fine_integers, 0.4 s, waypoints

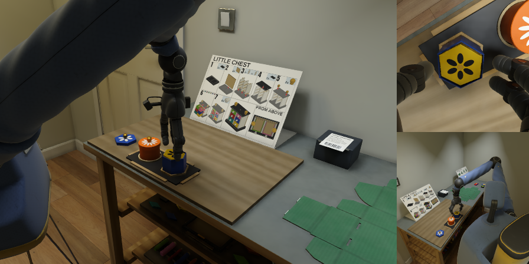R 543 -63 100, 0 1 -100, 8 100 1, 75, tips 0 -49 177, 15 48 178, -15 48 178. Base. Camera 300 -876 545, 33 84 -42, 93 -36 2
54283,-6292,9957,-1290,-31358,-141,7474,0,-4947,17692,1517,4775,17817,-1517,4780,17816,0,0,0

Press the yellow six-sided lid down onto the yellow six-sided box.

54698,-3482,10971,-5411,-30918,-171,7494,0,-4975,17693,1517,4786,17820,-1517,4768,17820,1,5,3
